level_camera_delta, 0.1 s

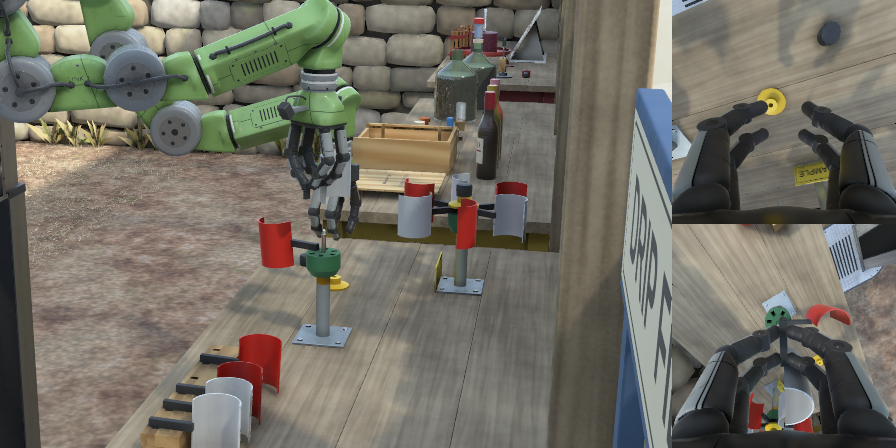R -28 436 1818, -2 100 -1, -77 -1 63, 3, tips 18 -10 146, 18 9 146, -18 9 146, -18 -10 146. L 5 608 2115, 0 100 0, 49 0 87, 37, tips 19 27 147, 18 -26 147, -18 -26 147, -18 26 146. Base. Camera 718, 0 27 96, 100 -1 0

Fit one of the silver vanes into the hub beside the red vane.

R518518534501474499497t500515493i500481491m500481491r500519491 L500500500500500500501t500500500i500500500m500499500r500500500 B500500500
